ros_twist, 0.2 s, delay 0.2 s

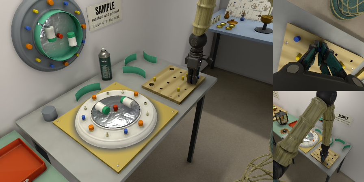R 384 -527 27, 0 1 -100, 43 90 1, 9. Base. Camera 577 494 691, 9 -80 -59, -100 -9 -3

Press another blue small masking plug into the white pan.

twist: {linear: {x: 0.150, y: 0.054, z: 0.129}, angular: {x: 0.00, y: 0.00, z: 0.00}}
gripper: {position: 0.000}
cmd_vel: {linear: {x: 0.000, y: 0.000}, angular: {z: 0.00}}
